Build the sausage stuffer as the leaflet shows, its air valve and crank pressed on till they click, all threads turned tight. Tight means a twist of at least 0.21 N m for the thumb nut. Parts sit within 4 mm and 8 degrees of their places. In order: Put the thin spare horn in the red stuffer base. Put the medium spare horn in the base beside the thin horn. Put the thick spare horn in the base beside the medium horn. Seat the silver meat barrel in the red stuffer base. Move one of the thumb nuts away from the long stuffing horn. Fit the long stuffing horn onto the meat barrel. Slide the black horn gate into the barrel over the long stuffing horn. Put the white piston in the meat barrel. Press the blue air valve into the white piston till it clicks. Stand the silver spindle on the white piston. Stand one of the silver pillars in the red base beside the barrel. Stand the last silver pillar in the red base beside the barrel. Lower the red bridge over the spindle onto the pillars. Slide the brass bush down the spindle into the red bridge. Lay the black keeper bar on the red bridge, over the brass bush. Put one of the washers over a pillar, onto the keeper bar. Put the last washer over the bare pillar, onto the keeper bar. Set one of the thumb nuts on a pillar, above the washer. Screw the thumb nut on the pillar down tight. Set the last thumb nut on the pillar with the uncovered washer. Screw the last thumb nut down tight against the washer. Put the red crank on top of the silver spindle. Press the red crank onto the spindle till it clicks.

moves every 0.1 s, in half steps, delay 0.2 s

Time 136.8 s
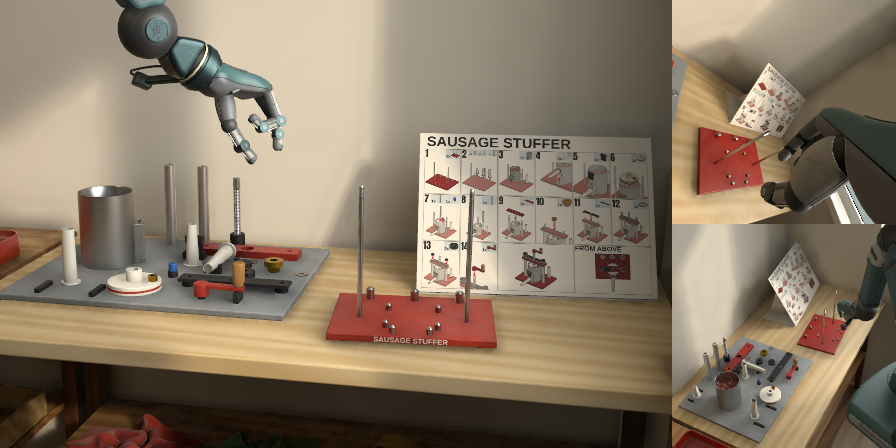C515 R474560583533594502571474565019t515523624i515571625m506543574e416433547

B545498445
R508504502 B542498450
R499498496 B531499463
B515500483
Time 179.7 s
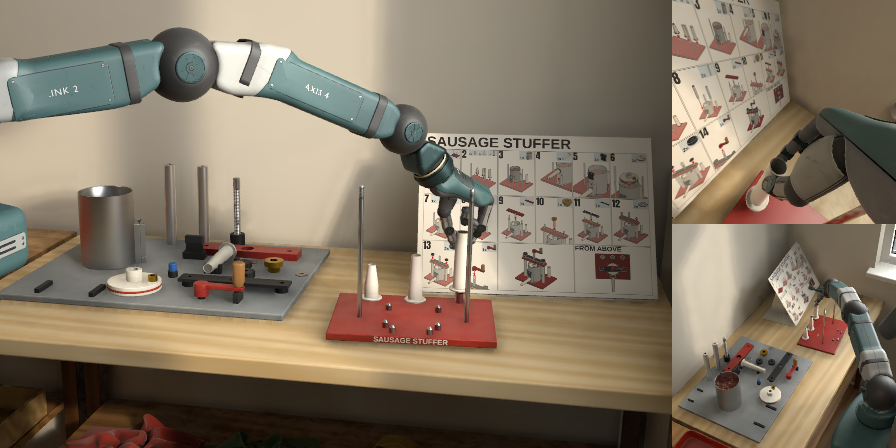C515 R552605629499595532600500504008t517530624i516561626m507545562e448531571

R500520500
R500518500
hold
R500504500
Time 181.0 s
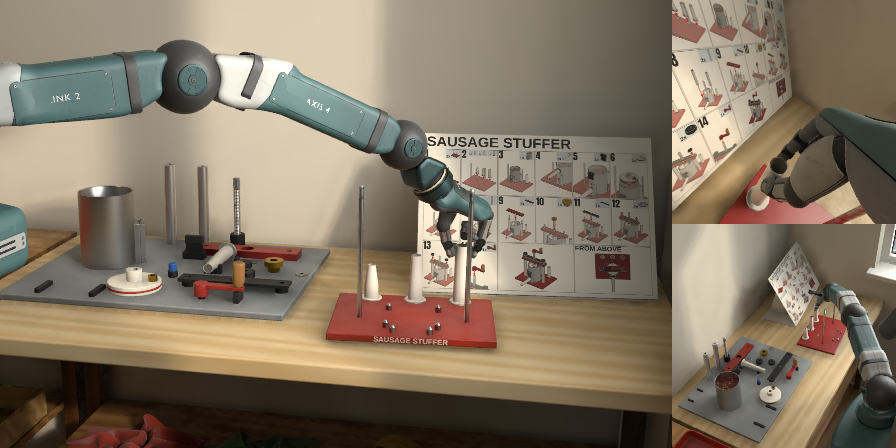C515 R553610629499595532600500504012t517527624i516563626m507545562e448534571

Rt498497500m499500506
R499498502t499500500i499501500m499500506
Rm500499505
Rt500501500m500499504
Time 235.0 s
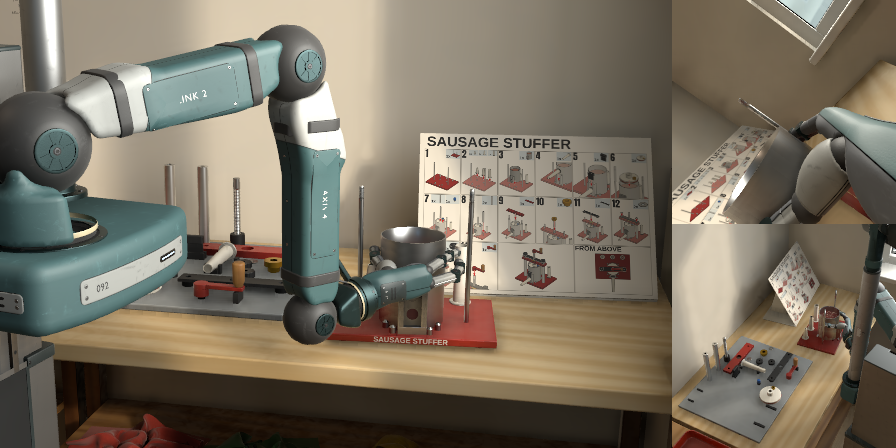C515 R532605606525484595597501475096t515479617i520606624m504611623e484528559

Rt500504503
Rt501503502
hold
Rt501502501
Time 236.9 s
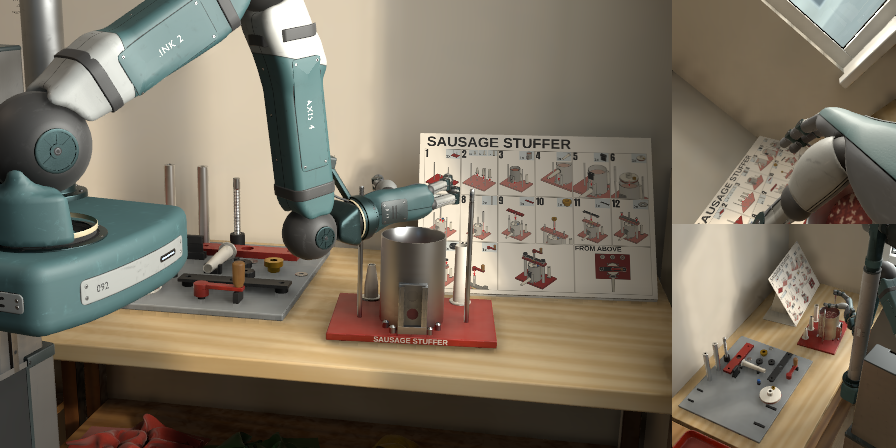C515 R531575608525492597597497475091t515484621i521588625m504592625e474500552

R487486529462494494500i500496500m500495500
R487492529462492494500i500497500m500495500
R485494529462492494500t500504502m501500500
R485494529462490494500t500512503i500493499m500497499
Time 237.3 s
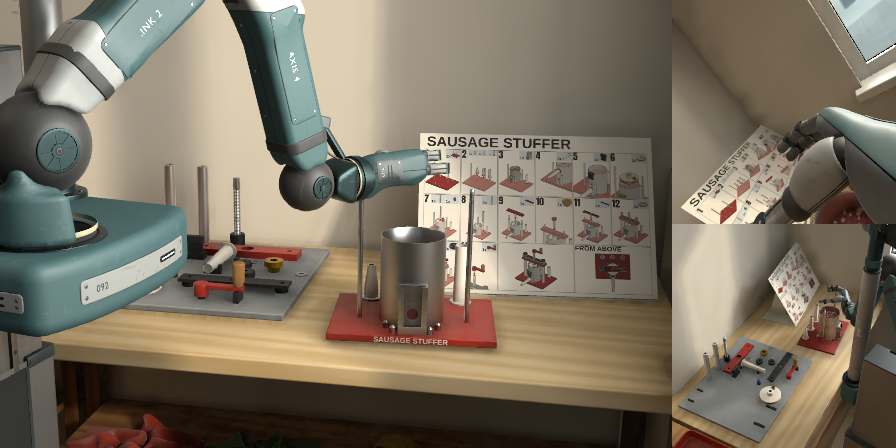C515 R528570614522517596597488480081t515484621i521580625m504581625e465487547

R487494529464490493500t500509503i500499500m500498500
R487494529464488493500t500509502i500501500
R485494529464486493500t500510501
R485494529464486493500t500514500
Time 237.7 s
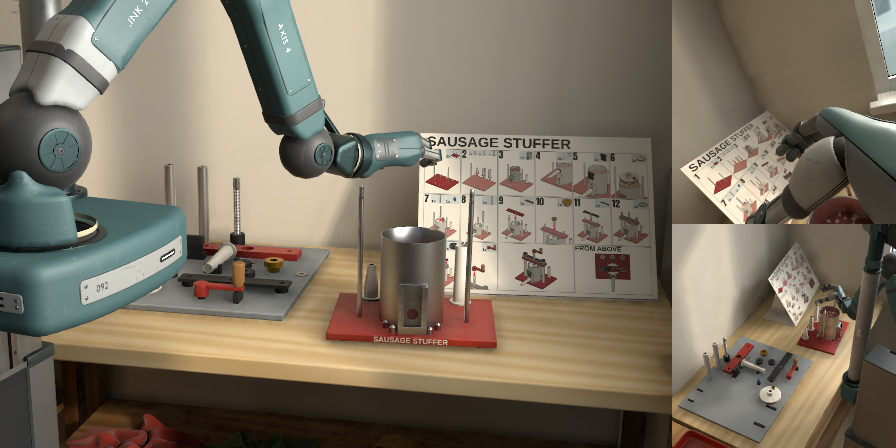C515 R526570619517538591598481489069t515493624i521575625m504578625e459481545

R485494529464484493500t500512500
R484494531464484493500t500511500
R485494529466482494500t500503500i500498500m500499500
R483496528466482494500t501513499i500491499m500495499
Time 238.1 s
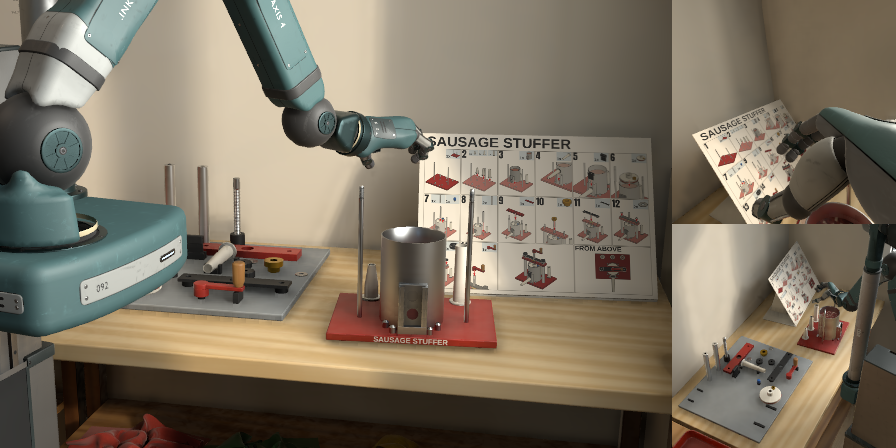C515 R522570625511561578597475506055t515507624i521577625m504578625e453477543

R483496528466480494500t500505500i500501500m500501500
R484496531469480492500t500502500i500502500m500501500
R485498529469480492500t500499500i500505500
R483510528469478492500i500502500m500501500
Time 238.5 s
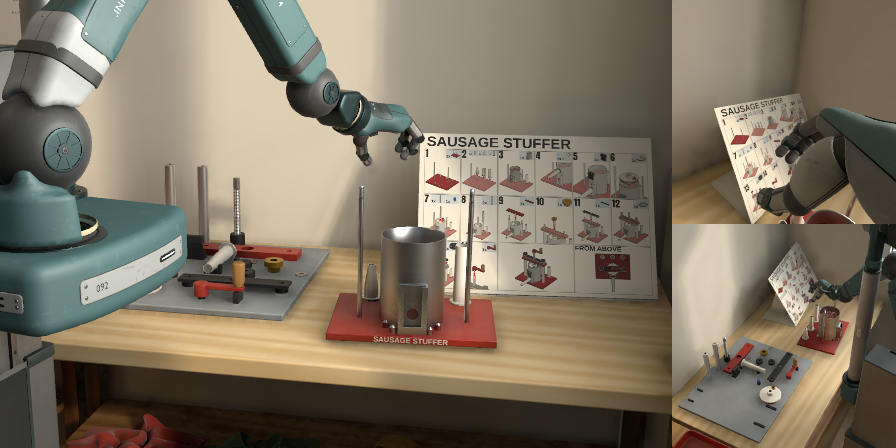C515 R519570630505578563593474525044t515516624i521574625m504576625e450475542

R483526528471478493500t500501500
R483558526475480494500
R487582521478484495500
R492582512488490498500
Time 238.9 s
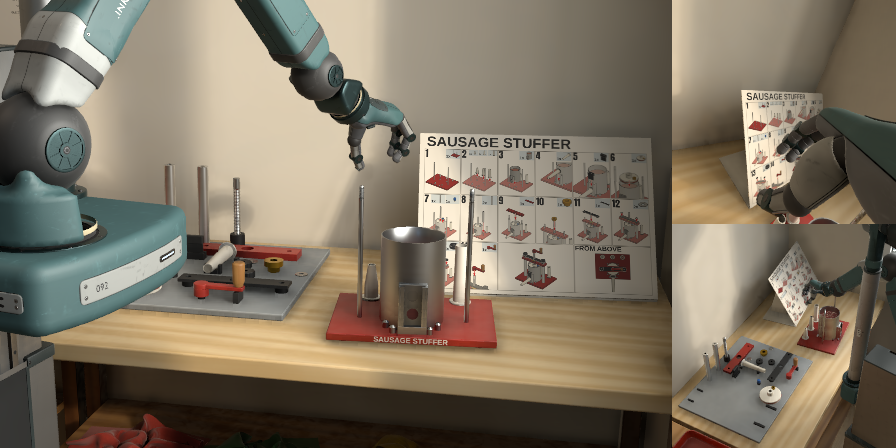C515 R516573635501588547588476542047t515515624i521577625m504578625e449476545

R496564505496496499500
R498536499
hold
R500500500500500500500
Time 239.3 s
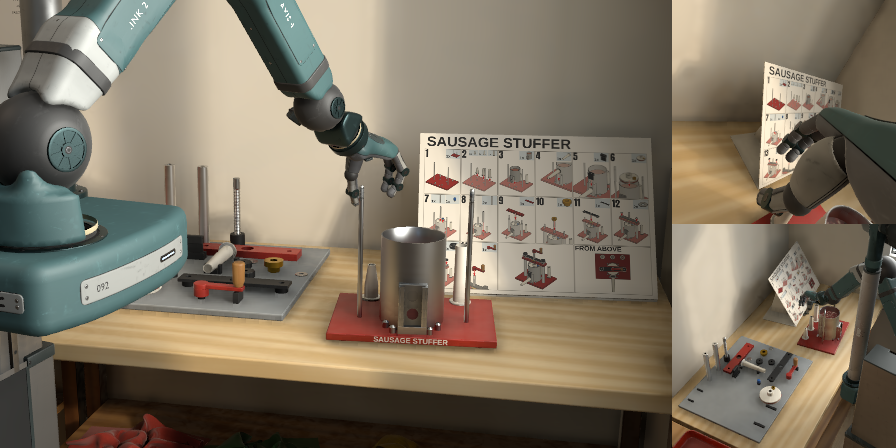C515 R514589637499592538584479551047t515516624i521578625m504578625e454483552

hold
B500500501
B500500509
B500500525
R497500501 B500500543
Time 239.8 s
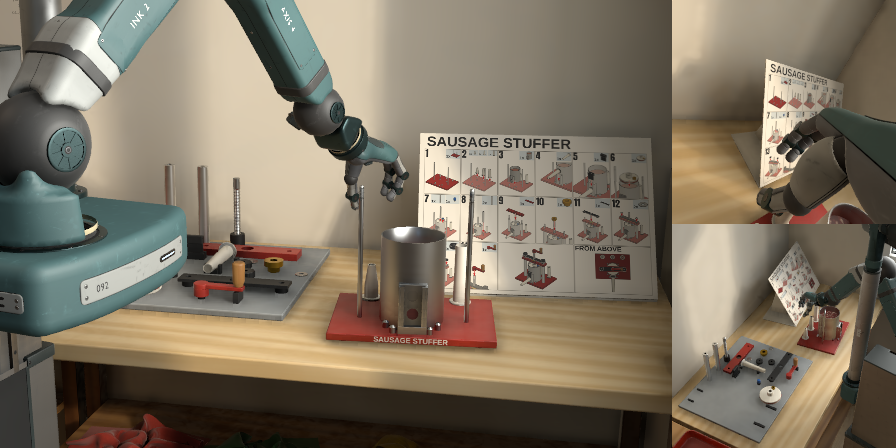C515 R514590638499592538583479551047t515516624i521578625m504578625e455484553

B500500558
R497500501 B500500567
B500500570
B500500567
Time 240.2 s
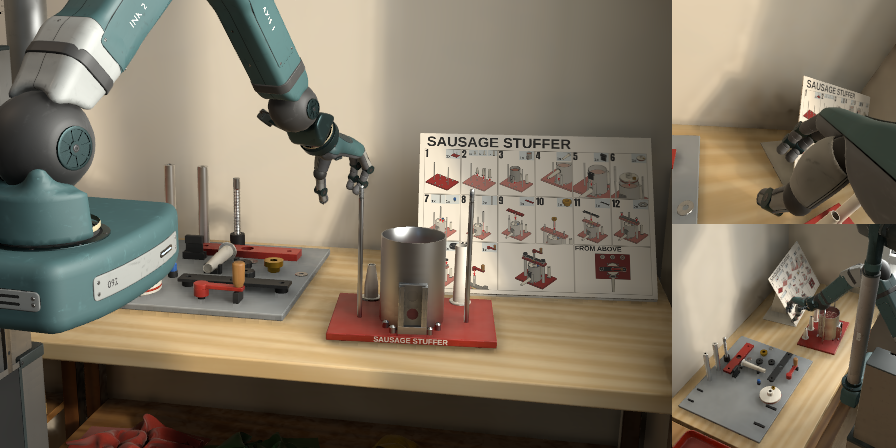C515 R497590651494592538576480562047t515516624i521578625m504578625e450484558

B500500559
B500500546
B500500530
R501500498
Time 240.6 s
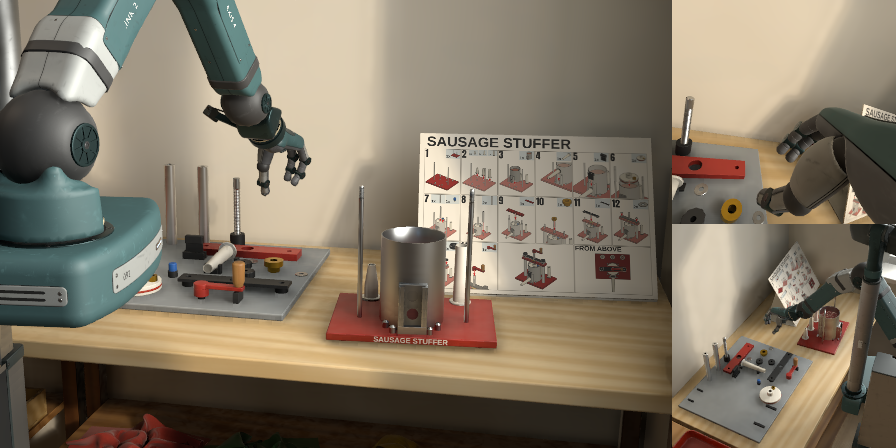C515 R471590665488592536564480574047t515516624i521578625m504578625e441484566

R503500497
hold
R500498500
hold
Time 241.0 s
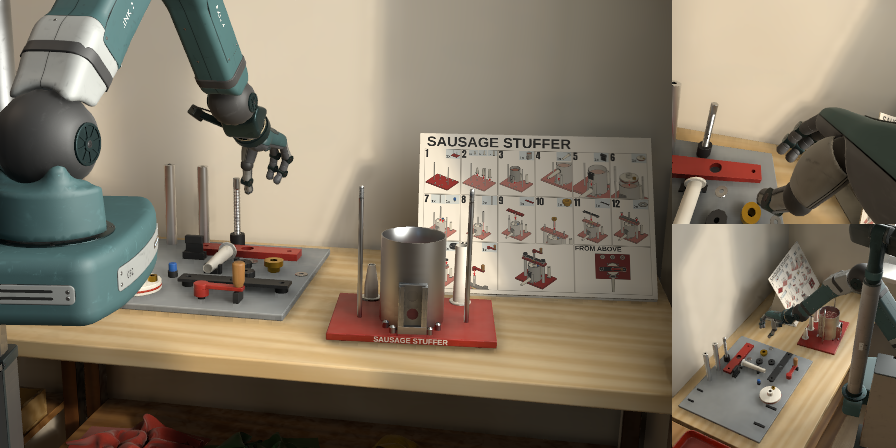C515 R466590667486592536561479576047t515516624i521578625m504578625e438484568

hold
R492516504495494496500
R486536510488488492500
R478556518481480488500
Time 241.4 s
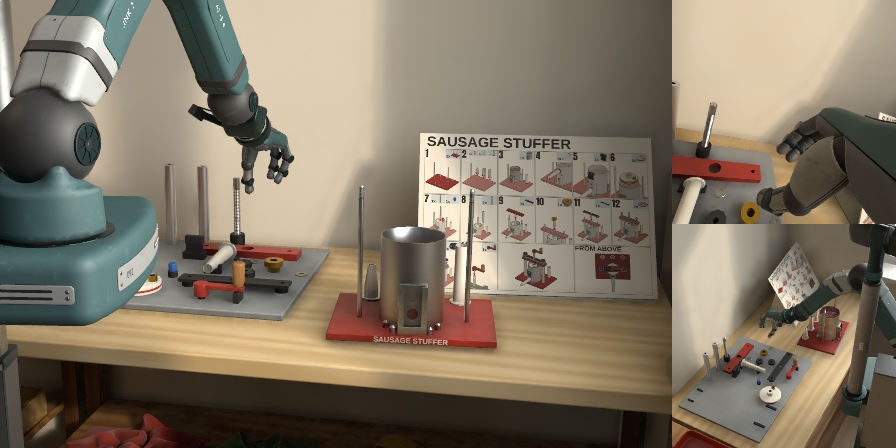C515 R466590667487592536561479576047t515516624i521578625m504578625e438484568

R473564521478476485500
R471570520478474485500
R469570520478472485500
R471570520477472487500
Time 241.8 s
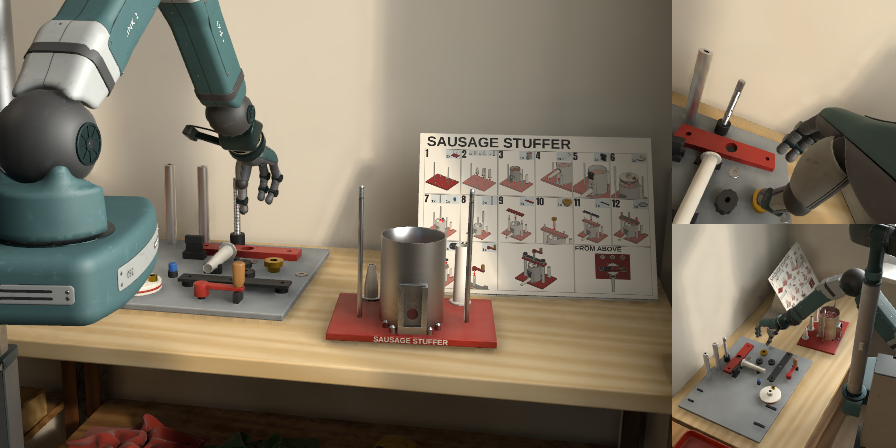C515 R461602670491597521547486587047t515516624i521578625m504578625e438490574

R474570517479474487500
R482562511484478491500
R491550503490486493500
R497528501495492496500
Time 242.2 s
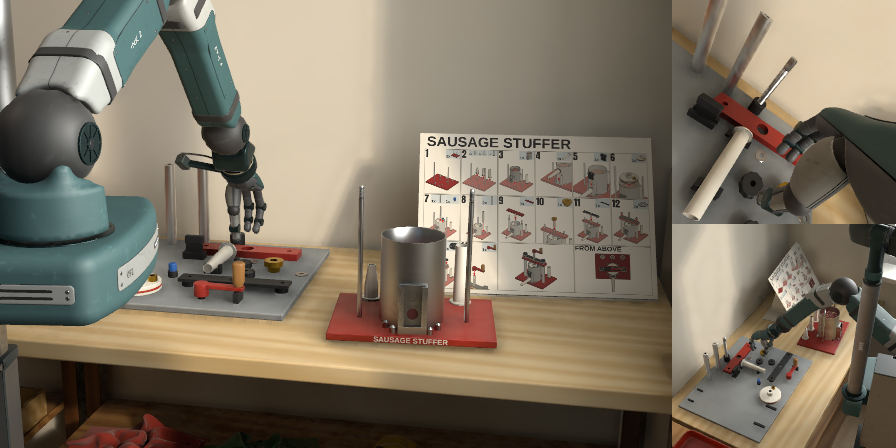C515 R457614673497600505531496595047t515516624i521578625m504578625e438500582

hold
hold
hold
R498518499
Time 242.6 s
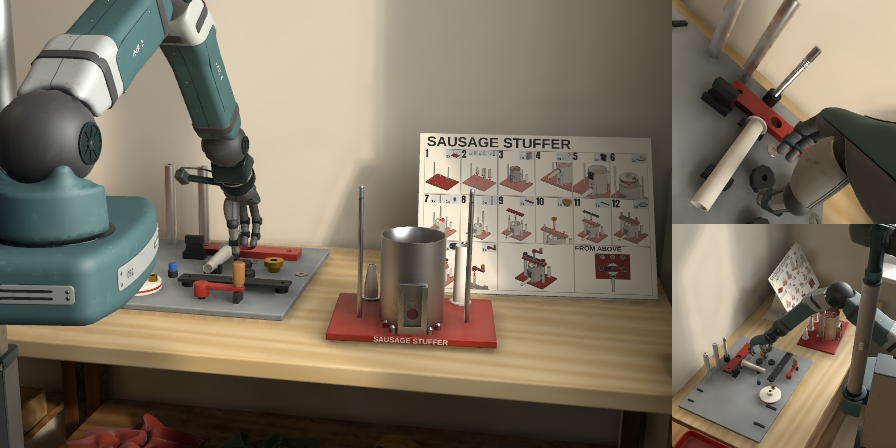C515 R456621674500600500524500597047t515516624i521578625m504578625e438505585

R498538499
R498544499
R500534500
R499518497
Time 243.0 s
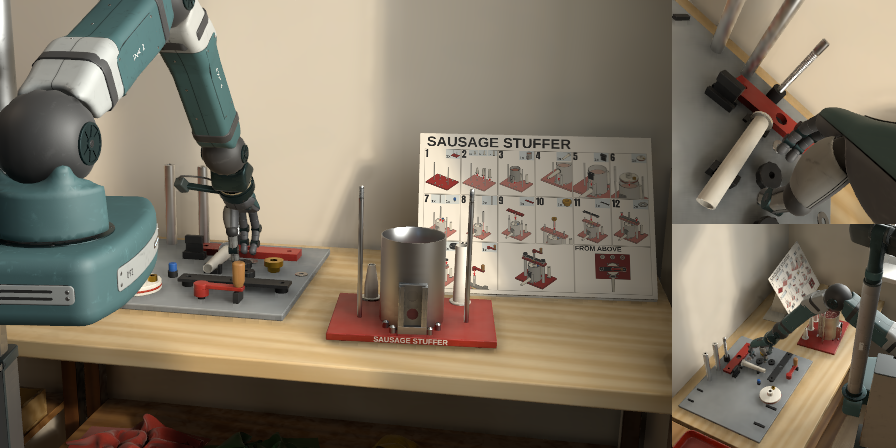C515 R455626674500600500524500597047t515516624i521578625m504578625e438508587

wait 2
R500500500
Rt500505500i500495500m500495500
hold
Rt500505500
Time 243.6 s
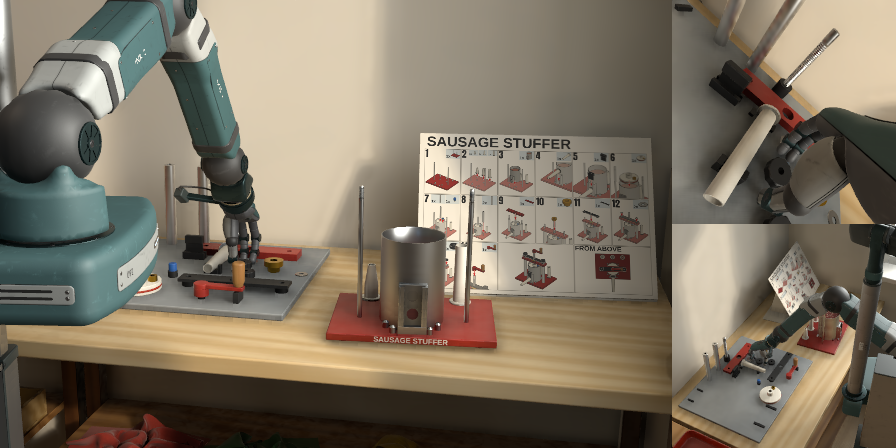C515 R455630674500600500524500597047t515516624i521578625m504578625e438511588

Rt500504500i500496500m500495500
Rt500504500i500496500
Rt500504500i500496500m500495500
Rt500504500i500496500m500495500
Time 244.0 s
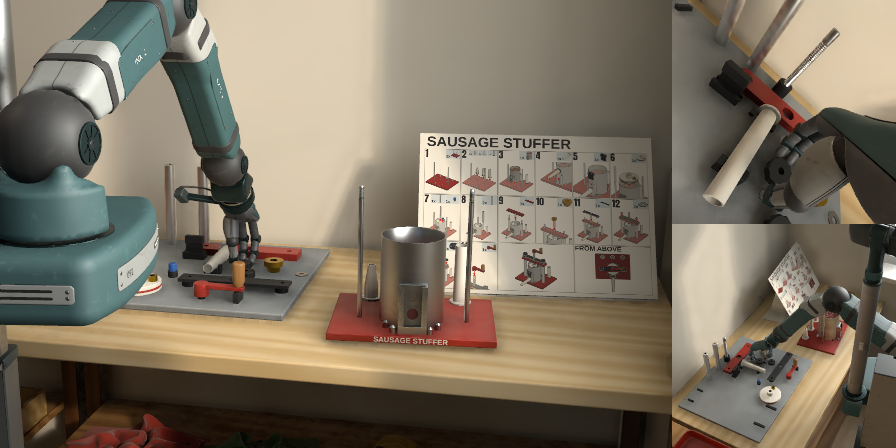C515 R455630674500600500524500597037t515521624i521573625m504573625e438511588

Rt500504500i500496500m500495500
Rt499504500i500496500m500495500
Rt499500500i500501500m500499500
Rt500506498i500497499m500498499
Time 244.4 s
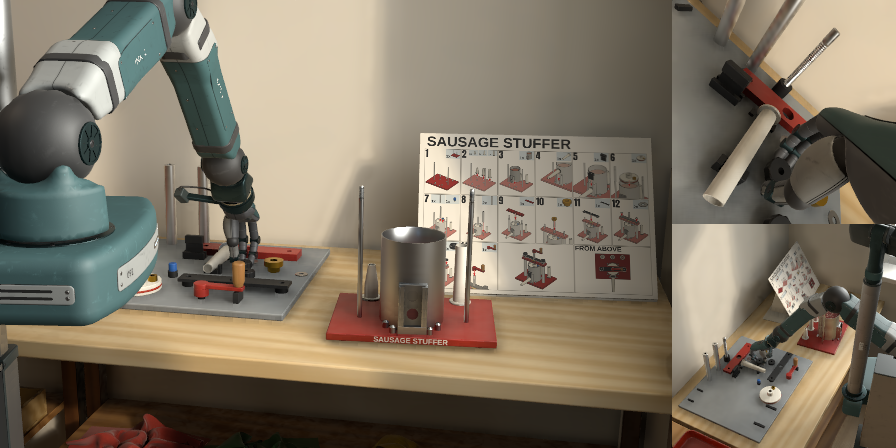C515 R455630674500600500524500597027t516525625i521567625m504567625e438511588

Rt501513497i500494498m500497498
Rt501517496i499490498m500495498
Rt501515496i499491498
Rt501515496i499490498m501493498
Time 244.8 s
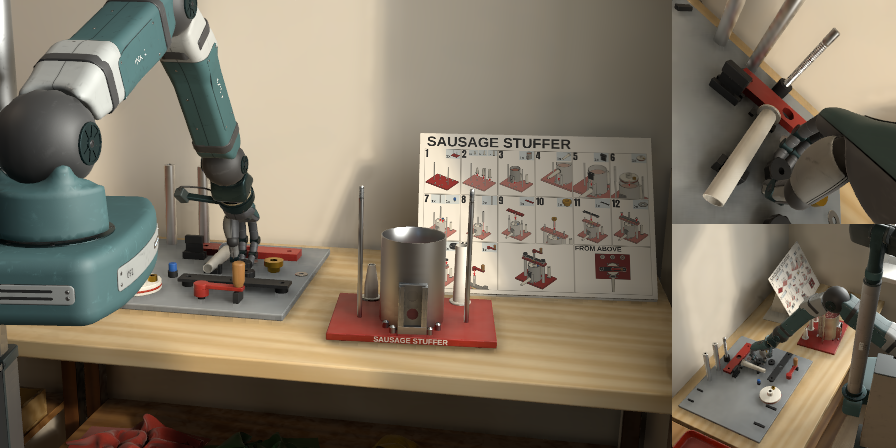C515 R455630674500600500524500597025t516526624i521566625m504567625e438511588

Rt500510497i500494498m501495498
Rt500509498
Rt500510498
Rm500495499
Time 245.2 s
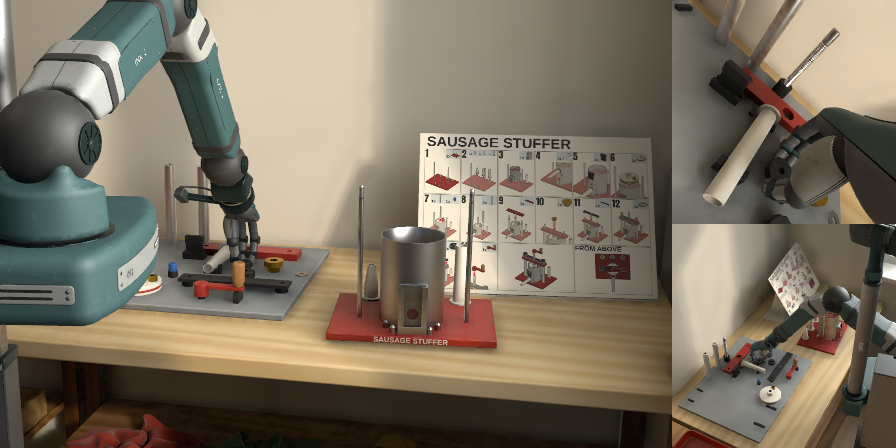C515 R455630674500600500524500597024t516527624i521566625m504567625e438511588

R500486500
R501464498
R514454490500502500500
R537460474500508500500
